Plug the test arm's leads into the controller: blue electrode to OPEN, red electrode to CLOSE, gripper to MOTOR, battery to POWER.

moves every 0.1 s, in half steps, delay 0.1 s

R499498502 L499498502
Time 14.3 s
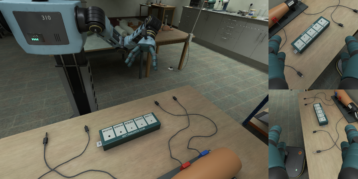C538 R386546323585548524522508403112t519434631i519566631m481566631r481434631e299557363 L510568385475562426408509538112t519566631i519434631m481434631r481566631e480577471

B499504504
B495513513
B491526525
B486539537
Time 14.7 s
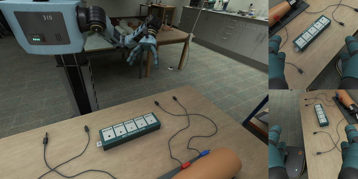C538 R391546324584547526525509404112t519434631i519566631m481566631r481434631e303557362 L513567389478563425407510536112t519566631i519434631m481434631r481566631e482577474

B483548546
R510498507 B480553551
B479555553
B480554552
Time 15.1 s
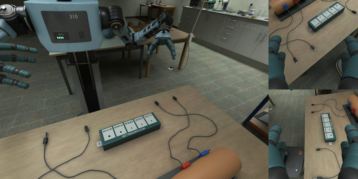C538 R429546336579548537538509408112t519434631i519566631m481566631r481434631e332557361 L541568418488562423403509522112t519566631i519434631m481434631r481566631e495577495

B482549548
B485541540
B489531530
B494518518
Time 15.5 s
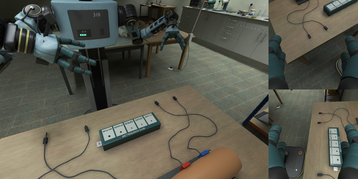C538 R462545353574548548550509414112t519434631i519566631m481566631r481434631e364557364 L562568449498562421401509509112t519566631i519434631m481434631r481566631e506577520

hold
hold
L493498496
hold
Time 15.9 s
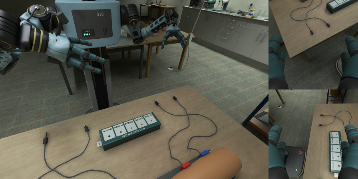C538 R465546354573548549552509415112t519434631i519566631m481566631r481434631e370557365 L563567452500562422401509507112t519566631i519434631m481434631r481566631e508577525

hold
hold
hold
hold
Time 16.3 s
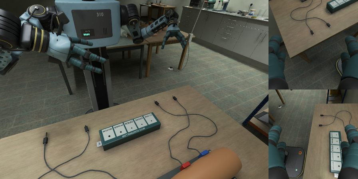C538 R466546355573548549552509415112t519434631i519566631m481566631r481434631e370557365 L563568453500562422401509507112t519566631i519434631m481434631r481566631e508577525

hold
R497504501 L497504501
R499516504e500518500 L499516502e500518500
R499532504e500534500 L499532502e502534501
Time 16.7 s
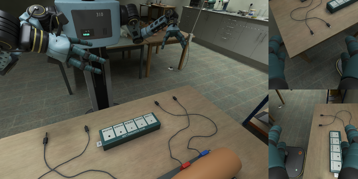C538 R465546355573548549552509415112t519434631i519566631m481566631r481434631e370557365 L563568453500562422401509507112t519566631i519434631m481434631r481566631e508577525

R497548501e500550500 L497548501e500550500
R498562499e499556502 L497562501e494556498
R498564499e499558502 L497564501e492556498
R497556501e499554502 L497556501e498552499
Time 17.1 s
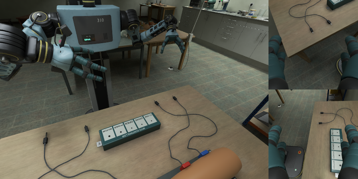C538 R465555355573548549552509415112t519434631i519566631m481566631r481434631e370564365 L563577453500562422401509507112t519566631i519434631m481434631r481566631e507584525

R497552503e500552500 L499552502e500552500
R499550504e500552500 L499550502e502552501
R499550502e500552500 L499550502e502552501
R497550501e501552498 L497550501e502552501
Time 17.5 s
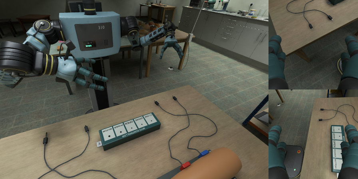C538 R465564355573548549552509415112t519434631i519566631m481566631r481434631e370574366 L563586453500562422401509507112t519566631i519434631m481434631r481566631e507593525

R497552501e500552500 L497552501e500554500
R497550501e500552500 L497550501e500552500
R499548502e503550499 L499548502e502550501
R499540502e503546497 L499540502e506548502
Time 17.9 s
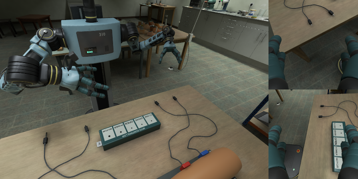C538 R465573355573548549552509415112t519434631i519566631m481566631r481434631e370583365 L563595453500562422401509507112t519566631i519434631m481434631r481566631e507602525

R497528501e503536497 L499528502e508538502
R497512501 L497512501
hold
hold
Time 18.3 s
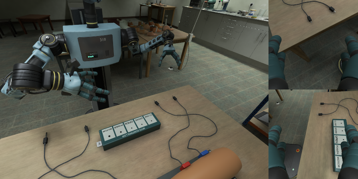C538 R465577355573548549552509415112t519434631i519566631m481566631r481434631e370589365 L563600453500562422401509507112t519566631i519434631m481434631r481566631e508609525

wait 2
L499500497497500501500
L496498486494500505500
L491492468488502511500e508502496
L487488448480502517500e513502494
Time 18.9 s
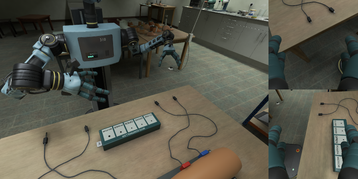C538 R465577355573548549552509415112t519434631i519566631m481566631r481434631e370589365 L563599452499561421401508507112t519566631i519434631m481434631r481566631e508609525

L483482429473502525500e518504491
L475476412466502535500e521506488
L468468397460502546500e526508485
L461460387458502558500e529508482
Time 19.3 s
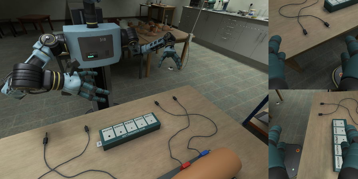C538 R465577355573548549552509415112t519434631i519566631m481566631r481434631e370589365 L560597441491549413400496508112t519566631i519434631m481434631r481566631e511610524

L454454380457504570500e532508479
L449452377458504585500e535508475
L447452376460504600500e536508474
L446458378467504616500e536508472
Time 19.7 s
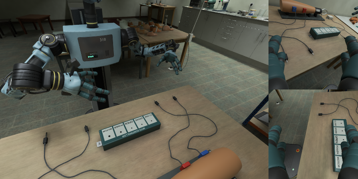C538 R465577355573548549552509415112t519434631i519566631m481566631r481434631e370589365 L553589420476520405409462515112t519566631i519434631m481434631r481566631e517611520

L450470381477504631500e537506470
L455490383490504644500e539504468
L462516383503502661500e540502467
L467540385518502682500e544500461
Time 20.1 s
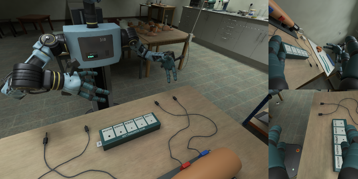C538 R465577355573548549552509415112t519434631i519566631m481566631r481434631e370589365 L545583399472485405457414526112t519566631i519434631m481434631r481566631e524612515

L478558392529502700500e545500458
L485562407534504708500
L495556425533504706500
L498548441529502700500e544492455
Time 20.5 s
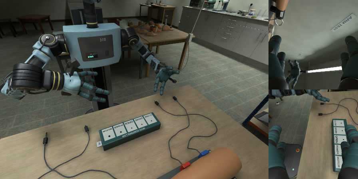C538 R465578355573548549552509415112t519434631i519566631m481566631r481434631e370589365 L542589380494476403560422516112t519566631i519434631m481434631r481566631e531612508

L499544451524498694500e542490455
L496542461522490689500e542488455
L493544468519484684500e540486454
L490550478518476680500e540484454
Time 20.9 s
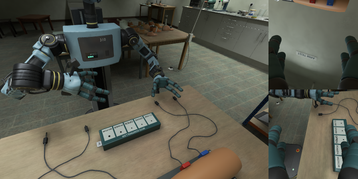C538 R465577355573548549552509415112t519434631i519566631m481566631r481434631e370589365 L542598370513495401597523511112t519566631i519434631m481434631r481566631e538611501

L489552488520466674500e538482453
L488554498523456667500e535480455
L487552508524448657500e534480454
L486550517525440646500e531480455
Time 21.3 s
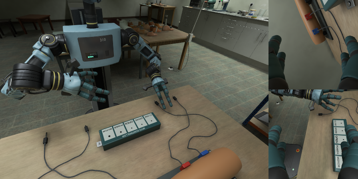C538 R465577355573548549552509415112t519434631i519566631m481566631r481434631e370589365 L541607367520524405527592529112t519566631i519434631m481434631r481566631e543609493

L486544525526434634500e529480455
L483538532526428622500e527480456
L483532541529424608500e524480457
L480526548530422596500e521480460
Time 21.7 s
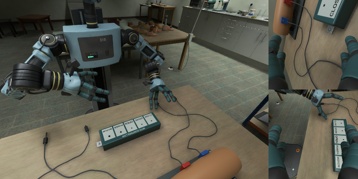C538 R465578355573548549552509415112t519434631i519566631m481566631r481434631e370589365 L538616371521555419441573535112t519566631i519434631m481434631r481566631e548606486

L481518553530422583500e518478462
L482512555530424570500e517480466
L484508556530428558500e515480467
L487504555528432549500e514482471
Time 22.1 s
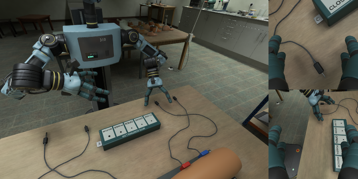C538 R465577355573548549552509415112t519434631i519566631m481566631r481434631e370589365 L535620379518578440404527506112t519566631i519434631m481434631r481566631e552602480

L489498553526436538500e510484474
L492496550524442531500e508486475
L494494544521450521500e509486480
L494494538518458516500e508488482
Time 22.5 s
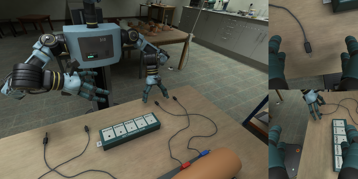C538 R465577355573548549552509415112t519434631i519566631m481566631r481434631e370589365 L533621389516590459404504471112t519566631i519434631m481434631r481566631e554599476

L497494530515466511500e505490483
L497494524512476508500e504494489
L499494516506484506500
hold
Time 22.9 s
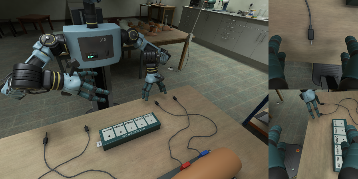C538 R465577355573548549552509415112t519434631i519566631m481566631r481434631e370589365 L533620395516594471413500451112t519566631i519434631m481434631r481566631e555597474

L499498504502496501500
hold
hold
hold
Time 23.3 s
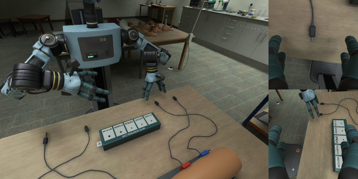C538 R465578355573548549552509415112t519434631i519566631m481566631r481434631e370589365 L533620396516595474415500448112t519566631i519434631m481434631r481566631e555597474

hold
hold
L499498504
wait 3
L501502496503500503500t500498500i500502500m500502500r500498500
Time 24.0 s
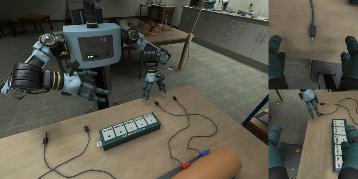C538 R465578355573548549552509415112t519434631i519566631m481566631r481434631e370589365 L533620396516595474415500448112t519566631i519434631m481434631r481566631e555597474

L505506491507500504500t500488500i500512500m500512500r500488500
L510512482512500508500t500488500i500512500m500512500r500488500e498502472
L514516477516502509500t500489500i500511500m500511500r500489500e500496466
L516518476518502510500t500489500i500511500m500511500r500489500e499494462
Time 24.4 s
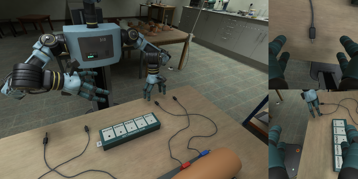C538 R465578355573548549552509415112t519434631i519566631m481566631r481434631e370589365 L534622394513597478415500448094t519555631i519444631m481444631r481556631e555597471

L516516476518502510500t500489500i500511500m500511500r500489500e499492462
L516516476517500512500t500489500i500511500m500511500r500489500e498492461
L516516476517500512500t500489500i500511500m500511500r500489500e498490461
L515518473517500512500t500489500i500511500m500511500r500489500e498486460
